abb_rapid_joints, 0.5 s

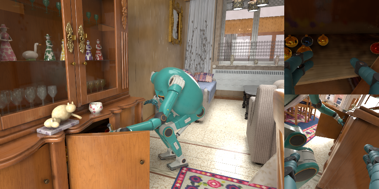R joints -40 15 16 133 128 -63 -57, 159 -209 167, 61 76 -22, 76 -49 42, 126, tips 0 -75 146, 12 74 147, -12 74 147. L joints 71 34 13 50 90 -66 5, 743 242 96, 54 -77 -35, -82 -57 0, 76, tips 0 47 146, 12 -46 147, -12 -46 147. Torso joints 147. Camera 918 1566 652, -34 -92 -18, -94 35 0
T_ROB_R: MoveAbsJ [-39.9,14.9,16.2,133.1,127.6,-62.7,-56.6], vmax, fine, tool0;
T_ROB_R: g_MoveTo 126.1;
T_ROB_R: Set_thumb [0.0,-74.9,145.6];
T_ROB_R: Set_index [11.5,73.7,146.7];
T_ROB_R: Set_middle [-11.5,73.7,146.7];
T_ROB_L: MoveAbsJ [71.5,34.3,13.2,49.6,89.8,-65.9,5.0], vmax, fine, tool0;
T_ROB_L: g_MoveTo 75.7;
T_ROB_L: Set_thumb [0.0,47.2,145.7];
T_ROB_L: Set_index [11.5,-45.7,146.8];
T_ROB_L: Set_middle [-11.5,-45.5,146.9];
Set_torso [146.6];

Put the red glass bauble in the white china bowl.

T_ROB_R: MoveAbsJ [-41.6,15.0,25.5,130.6,134.1,-62.1,-54.0], vmax, fine, tool0;
T_ROB_R: Set_index [11.5,73.6,146.8];
T_ROB_R: Set_middle [-11.5,73.6,146.8];
T_ROB_L: MoveAbsJ [76.4,33.5,11.9,42.5,90.0,-67.9,0.8], vmax, fine, tool0;
T_ROB_L: g_MoveTo 75.9;
T_ROB_L: Set_thumb [0.0,47.6,145.7];
T_ROB_L: Set_index [11.5,-46.1,146.9];
T_ROB_L: Set_middle [-11.5,-45.5,146.7];
